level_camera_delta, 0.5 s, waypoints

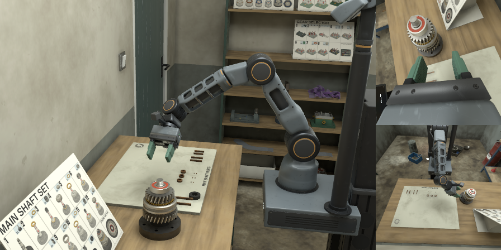R -83 599 1360, -25 61 -75, -95 0 31, 56. Base. Camera 793, 1 34 94, 100 -2 0

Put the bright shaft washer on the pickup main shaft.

R454515697501571499499 B500500500
